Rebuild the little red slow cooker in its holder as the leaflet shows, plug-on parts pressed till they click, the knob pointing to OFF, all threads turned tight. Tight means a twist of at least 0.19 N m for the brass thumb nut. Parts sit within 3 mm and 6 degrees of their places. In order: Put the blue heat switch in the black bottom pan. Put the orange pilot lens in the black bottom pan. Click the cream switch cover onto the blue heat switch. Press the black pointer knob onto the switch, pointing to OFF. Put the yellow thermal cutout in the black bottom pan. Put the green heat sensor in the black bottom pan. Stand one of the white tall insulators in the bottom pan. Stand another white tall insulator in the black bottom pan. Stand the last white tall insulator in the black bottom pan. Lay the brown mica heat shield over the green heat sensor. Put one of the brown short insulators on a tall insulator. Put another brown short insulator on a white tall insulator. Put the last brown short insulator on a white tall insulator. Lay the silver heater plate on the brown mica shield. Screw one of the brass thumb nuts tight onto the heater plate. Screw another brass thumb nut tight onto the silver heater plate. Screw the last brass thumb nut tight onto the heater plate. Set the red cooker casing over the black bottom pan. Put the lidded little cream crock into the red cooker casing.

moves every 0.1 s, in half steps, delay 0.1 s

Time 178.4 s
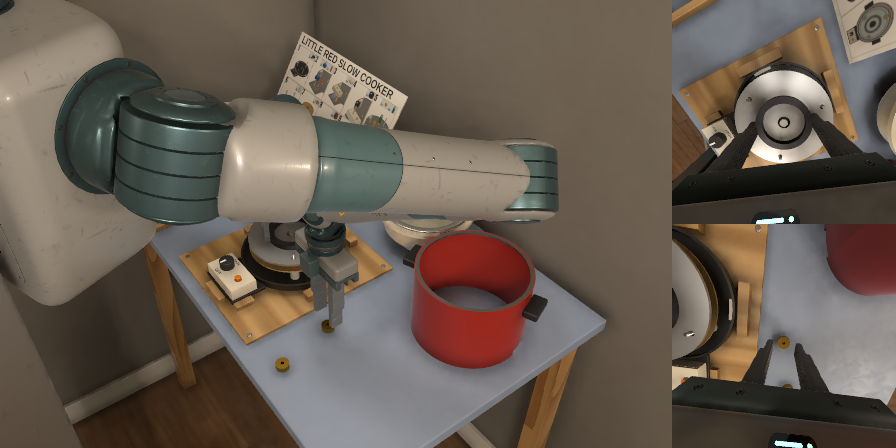C539 R493729462500600500558500418039e555621419 L474719511500600501595499533098e390659521

L500500500500502500500
L498498501
L496498500
L495498498
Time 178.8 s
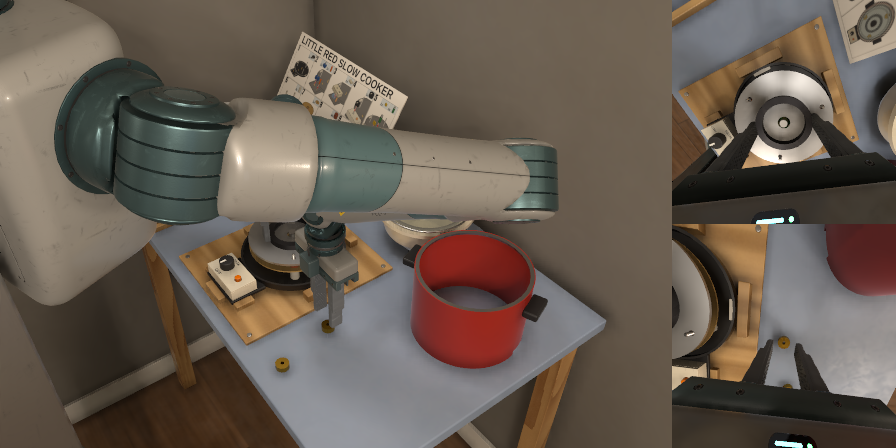C539 R493729462500600500558500418039e555621419 L475720512500600500595500532098e390659521

hold
L495498496
L497498495
L500498496
hold
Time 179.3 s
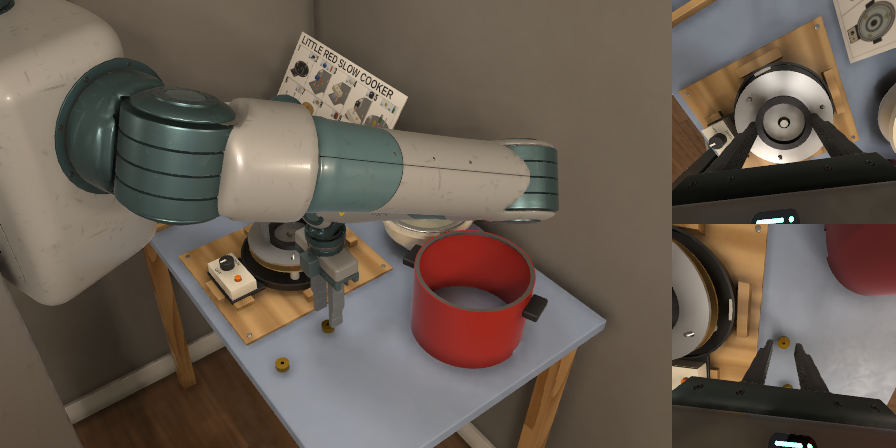C539 R493729462500600500558500418039e555621419 L474720512500600500595500532098e390659521

L503498496
L502498499
L503498501
L501498502
hold
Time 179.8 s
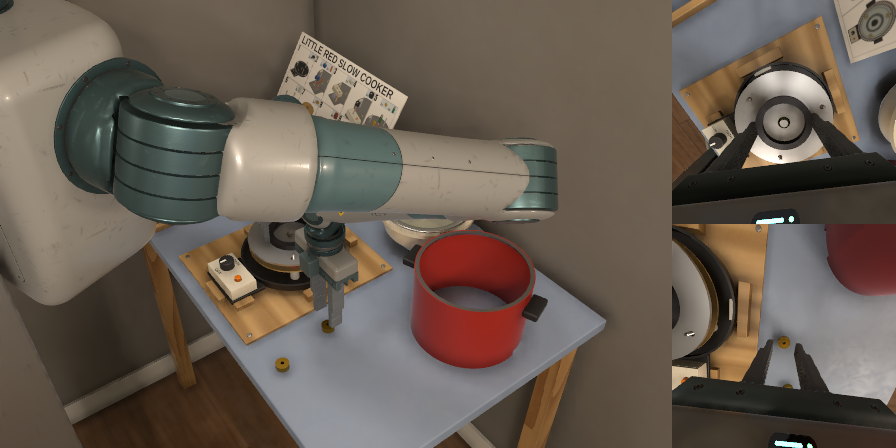C539 R493729462500600500558500418039e555621419 L474720512500600500595500532098e390659521

L497498499
L499498498
L498498496
hold
hold
L498500496
L498502496
L498504496
hold
hold
L499496498500500500500
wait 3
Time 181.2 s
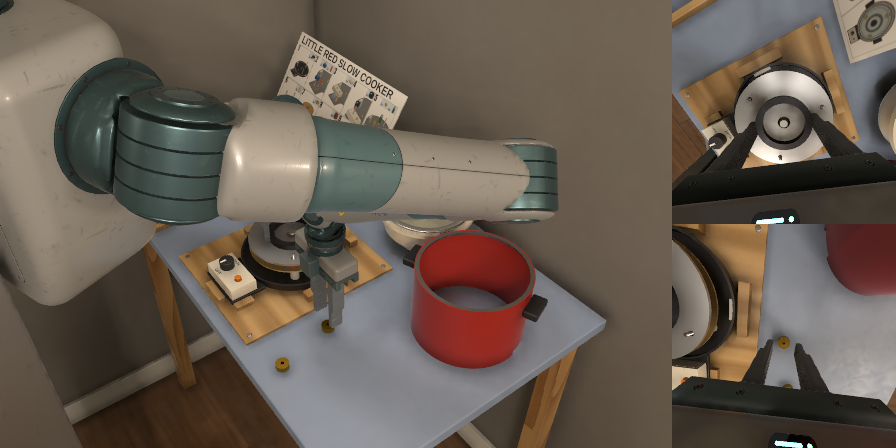C539 R493729462500600500558500418039e555621419 L474720512500600500595500532098e390659521

hold
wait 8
R497514499 L497498499500500500514
R497528499 L497494499
R497538499 L496472500
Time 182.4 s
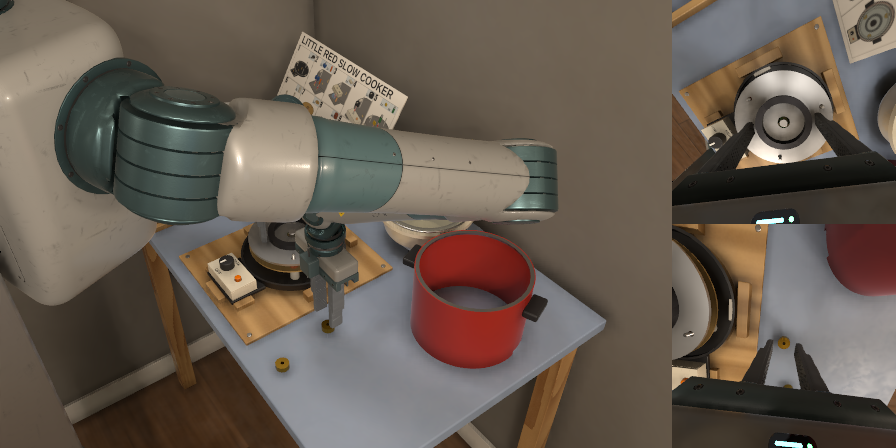C539 R493730462500600500558500418039e555622419 L475719512500600500595500532112e390659521

R497538499 L491446505
R500526500 L478426523
R497516499499500498460 L457422544e467458550
L433440570e438454559
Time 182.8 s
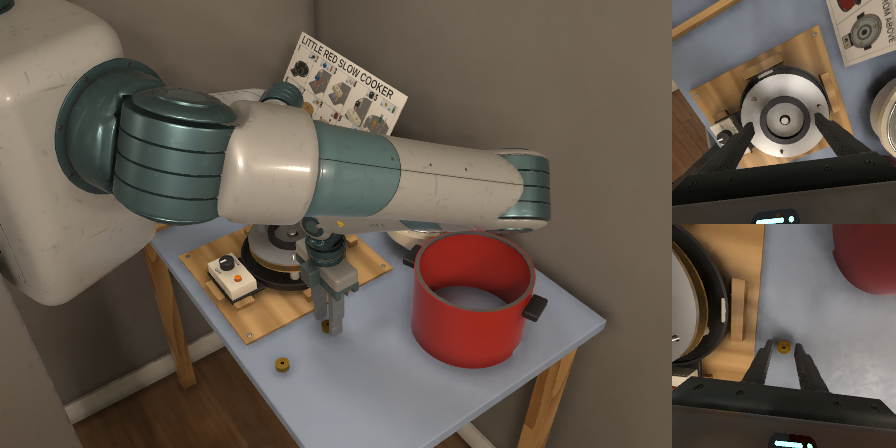C539 R493735462499600500558500418039e553625419 L473712513500600500595500532112e390658523

L416460590500500500460e416456559
L403478604500500500460e402462550
L399488610500500500466e396464542
L398492613
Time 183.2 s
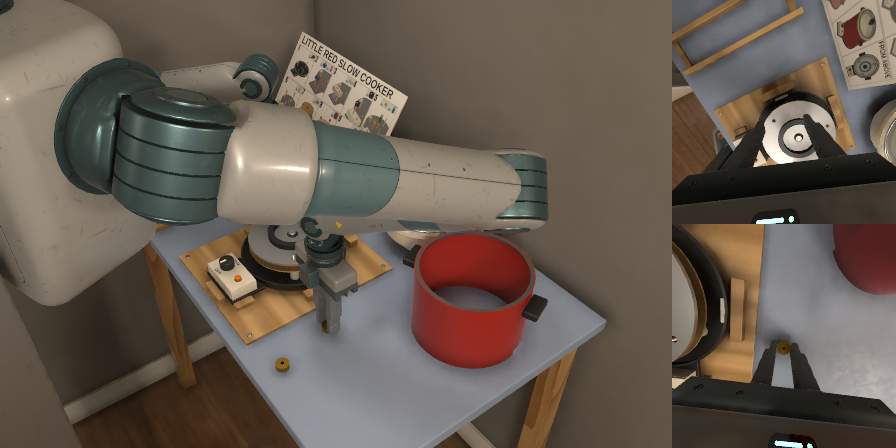C539 R493736462500600499558499418024e553626420 L461706527500600501595500532063e379651532

R499500498 L398492613
L397494611
L399492610
L411494597
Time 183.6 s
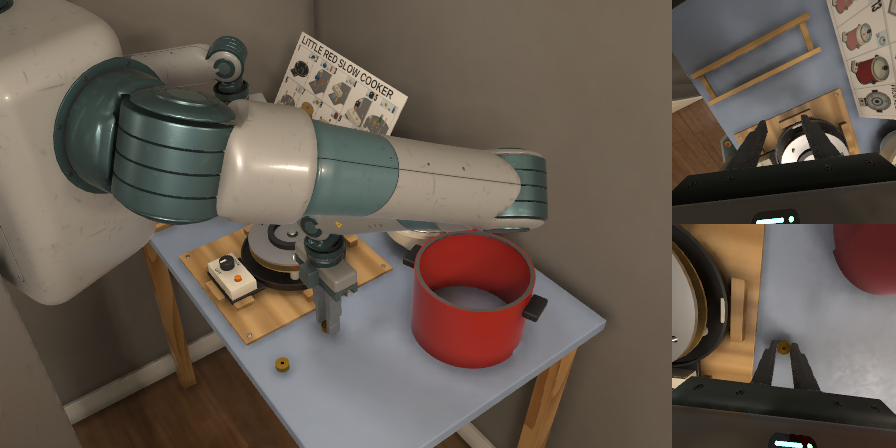C539 R493736462500600500558499418024e552626420 L445705545500600500595500532064e362646537

L425494581
L450496552
hold
hold
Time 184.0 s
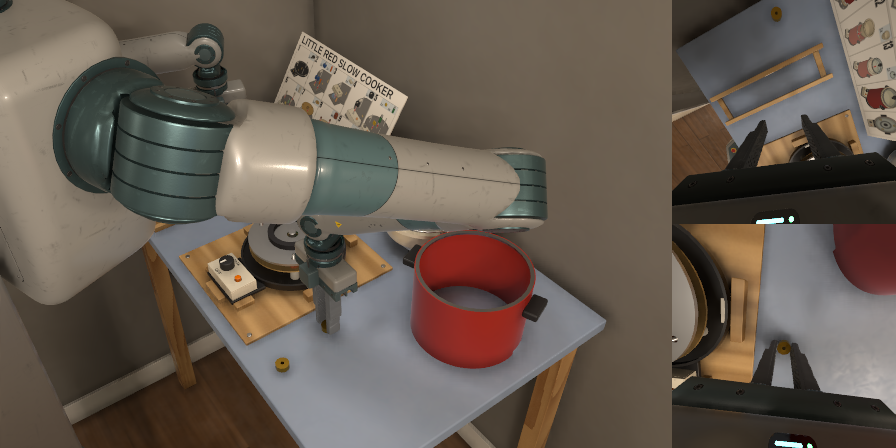C539 R493736462500600499558499418024e553626420 L434704557500600500595500532064e351641539

hold
hold
R500472504500496500500
R498444514500492500500
R499416541500476500500
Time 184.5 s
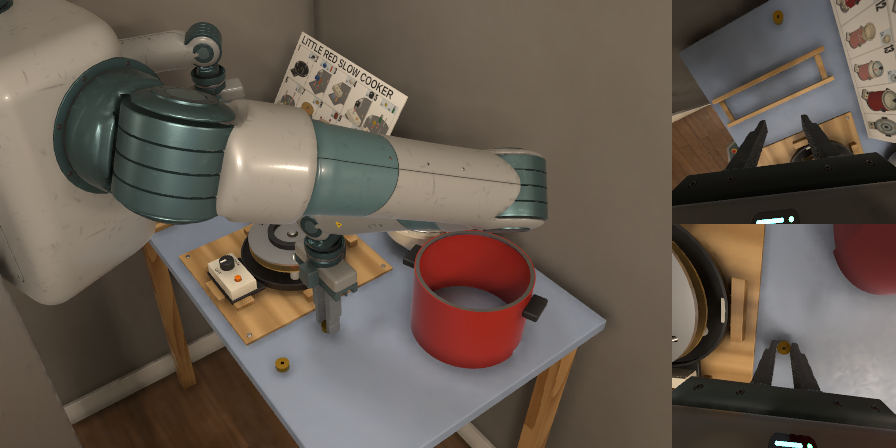C539 R493736462500600499558499418024e553625420 L433704558500600500595500532064e350641539

R496408567500460500500
R493414596500444500500
R491424615500432500500
R490434626500426500500
